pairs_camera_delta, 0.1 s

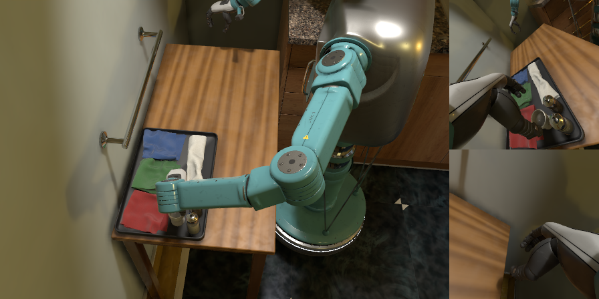R -27 -490 1582, -13 53 84, -88 -45 15, 45, tips 15 16 124, 21 77 125, 4 77 125. L -119 130 1089, -1 59 81, 16 80 -58, 78, tips 15 0 124, 21 -93 125, 4 -93 125. Base. Camera 1107, 0 -59 -81

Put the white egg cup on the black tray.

R: position x=+0 y=+0 z=+0 grip=-1 thumb thumb_x=+0 thumb_y=+0 thumb_z=+0 index index_x=+0 index_y=-1 index_z=+0 middle middle_x=+0 middle_y=-1 middle_z=+0 | L: position x=+19 y=-2 z=-10 rotation rx=+1.8 ry=-4.8 rz=-5.7 grip=+3 thumb thumb_x=+0 thumb_y=+1 thumb_z=+0 index index_x=+0 index_y=-2 index_z=+0 middle middle_x=+0 middle_y=-2 middle_z=+0 | base forward=+0 left=+0 turn_left=+0.0
